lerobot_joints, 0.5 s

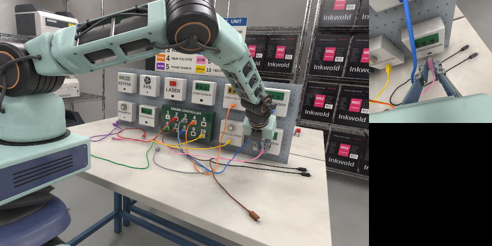R joints 75 68 53 84 -45 15 -20, 641 -402 78, 70 -3 -71, -2 -100 2, 15. Torso joints 417. Base. Camera -257 -544 369, 85 46 -24, 49 -87 7
{"j1.pos": 75.4, "j2.pos": 68.5, "j3.pos": 52.6, "j4.pos": 83.7, "j5.pos": -44.6, "j6.pos": 14.6, "j7.pos": -20.1, "grip.pos": 11, "t1.pos": 417.0, "forward.pos": 0.0, "left.pos": 0.0, "turn_left.pos": 0.0}

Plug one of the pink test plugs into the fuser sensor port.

{"j1.pos": 73.9, "j2.pos": 70.1, "j3.pos": 53.6, "j4.pos": 80.0, "j5.pos": -44.2, "j6.pos": 16.7, "j7.pos": -21.2, "grip.pos": 0, "t1.pos": 417.1, "forward.pos": 0.2, "left.pos": 0.0, "turn_left.pos": 0.0}
